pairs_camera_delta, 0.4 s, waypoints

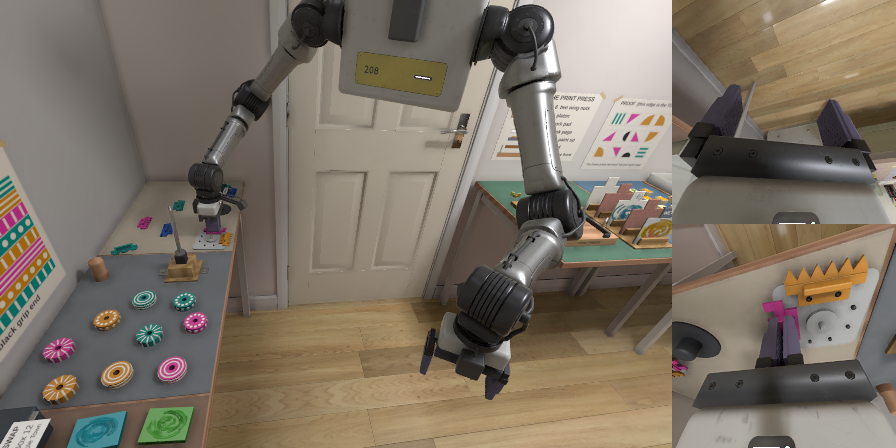R -385 9 1050, -8 83 56, 8 56 -82, 4. L 201 246 551, -8 83 56, 93 27 -26, 94. Base. Camera 645, 8 -83 -56

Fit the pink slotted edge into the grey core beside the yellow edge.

R: position x=+0 y=+1 z=+1 grip=+15 | L: position x=+0 y=+0 z=+0 | base forward=+0 left=+0 turn_left=+0.0
